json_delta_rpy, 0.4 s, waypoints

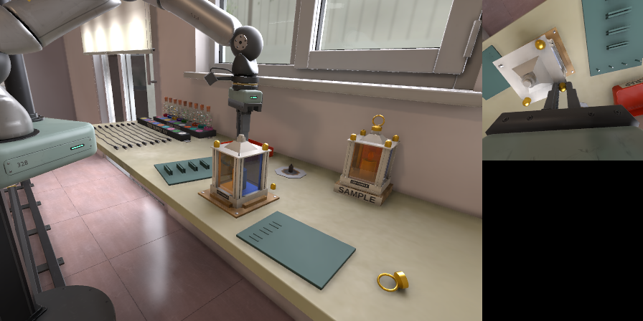R 551 242 887, 0 0 -100, -61 79 0, 14. Base. Camera 715 -400 1052, -23 91 -33, 96 26 5

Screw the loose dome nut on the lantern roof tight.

{"arm": {"position": {"x": -0.1, "y": -0.1, "z": 0.0}, "rotation": {"roll": 0.0, "pitch": 0.0, "yaw": -0.5}, "grip": 0.26}, "base": {"forward": -0.1, "left": 0.1, "turn_left": 0.0}}
